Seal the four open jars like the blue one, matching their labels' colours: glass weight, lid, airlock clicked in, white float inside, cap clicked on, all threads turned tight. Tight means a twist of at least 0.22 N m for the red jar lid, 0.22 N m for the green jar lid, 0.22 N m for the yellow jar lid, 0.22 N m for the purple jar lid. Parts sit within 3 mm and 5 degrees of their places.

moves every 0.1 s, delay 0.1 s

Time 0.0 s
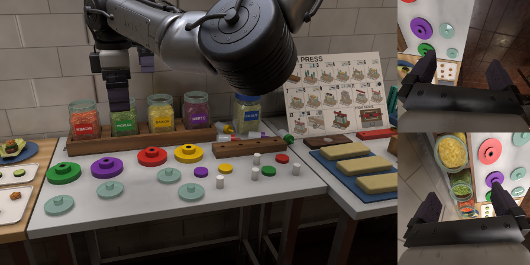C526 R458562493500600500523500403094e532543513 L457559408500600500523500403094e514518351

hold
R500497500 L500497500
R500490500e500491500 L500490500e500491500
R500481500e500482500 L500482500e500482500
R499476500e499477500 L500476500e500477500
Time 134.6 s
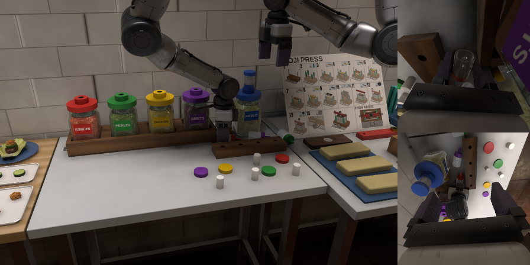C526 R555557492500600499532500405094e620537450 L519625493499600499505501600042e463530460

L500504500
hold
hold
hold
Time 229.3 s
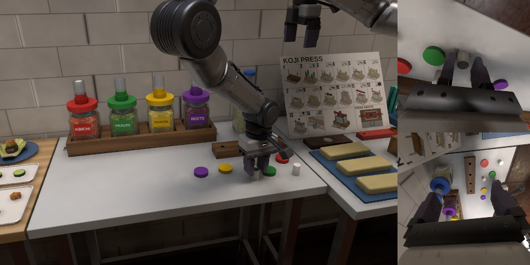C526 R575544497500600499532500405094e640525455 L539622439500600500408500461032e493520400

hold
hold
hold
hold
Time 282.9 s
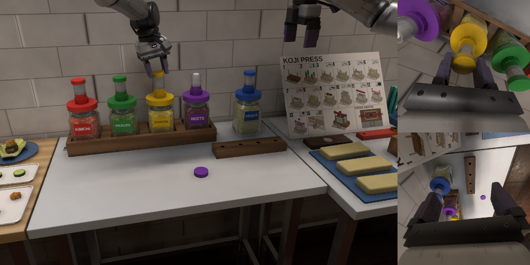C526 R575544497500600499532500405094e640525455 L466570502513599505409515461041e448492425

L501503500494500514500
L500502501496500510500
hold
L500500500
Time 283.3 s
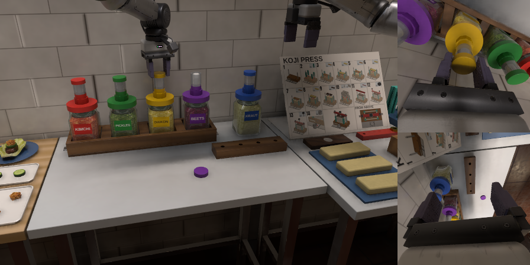C526 R575544497500600499532500405094e640525455 L466571502500600500408500460041e449494428

L500500500500500500500
L500501500
L500505500
L499509499
L500509500
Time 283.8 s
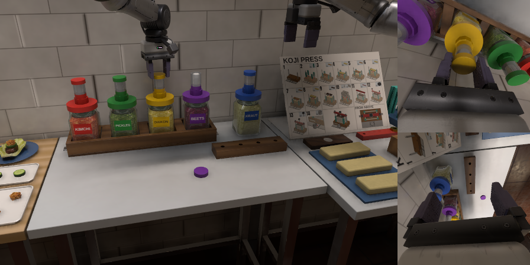C526 R575544497500600499532500405094e640525455 L466572502500600500408500460041e449494428

L500510499
L500511499
L500510499
L500506500
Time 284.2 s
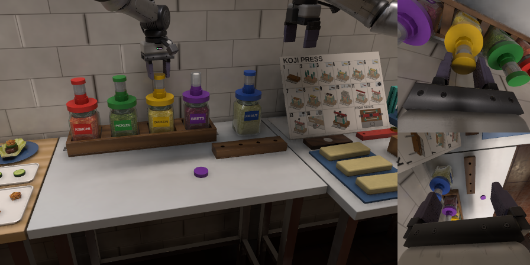C526 R575545497500600499532500405094e640525455 L466572502500600500408500460041e449494428

L500502500
L500500500
L500499500
hold
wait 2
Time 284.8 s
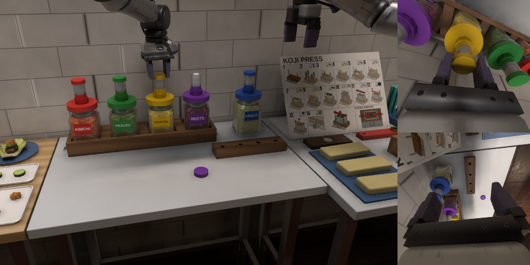C526 R575544497500600499532500405094e640525455 L466572502500600501408500460041e449494428

L500498500500500500513
hold
hold
hold
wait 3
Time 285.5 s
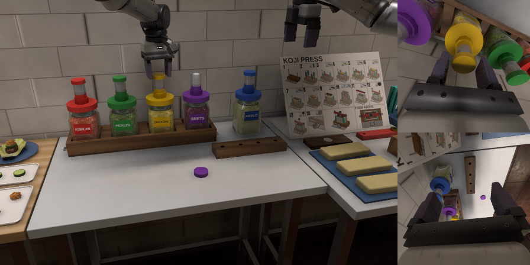C526 R575544497500600499532500405094e640525455 L466571502500600501408500460054e449494428

hold
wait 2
L500492500
L502484497
L510481482
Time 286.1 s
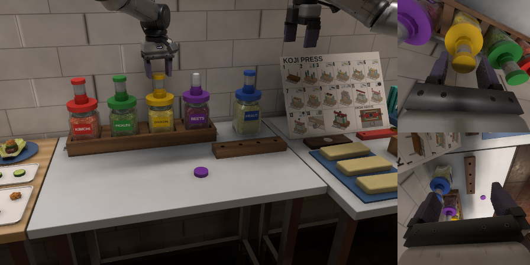C526 R575544497500600499532500405094e640525455 L466569502500600500408500460054e448493427

L521487465
L529502452499500500500
L533517448e503495471
L534528448e506500473
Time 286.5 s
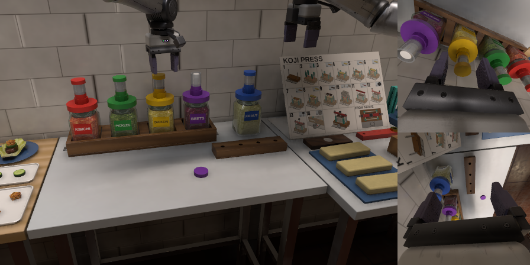C526 R575544497500600499532499405094e640525455 L475567486500600500408500460054e447489415

L532533449e510504476
L530537452
L529541454
L527545457
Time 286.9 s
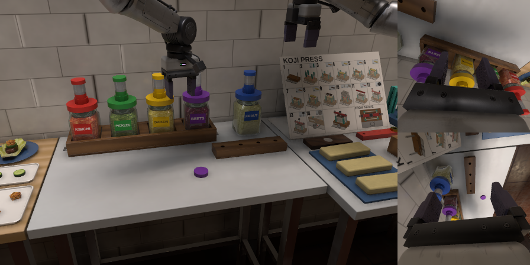C526 R575544497500600499532500405094e640525455 L488581465500600500408500460054e453492406

L525548460
L521553466
L518556473
L511548483
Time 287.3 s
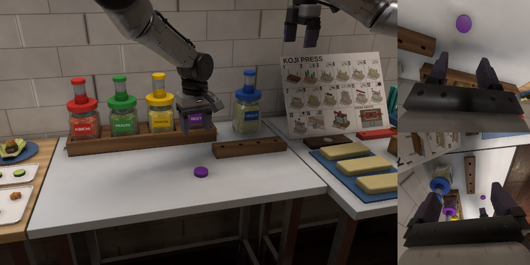C526 R575544497500600499532499405094e640525455 L498603449500600500408500460054e464502402

L505536492
L500519498
L500506500
hold
